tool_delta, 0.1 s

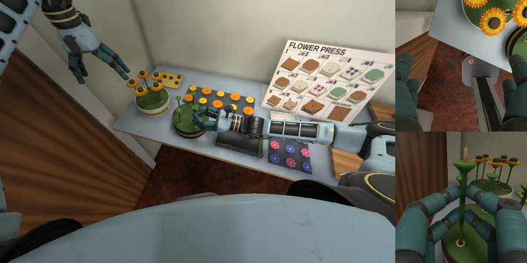R -5 414 311, -97 1 24, 24 -4 97, 1, tips 19 -6 130, 19 11 132, -19 10 132, -19 -8 131. L -299 270 371, 0 100 0, 99 0 14, 112, tips 19 66 131, 19 -66 131, -19 -66 131, -19 66 131. Base. Camera 550, 0 86 51, 100 0 0

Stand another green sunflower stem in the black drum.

R479499500500500500499t499507497i500491497m500493497r500505498 L500500500
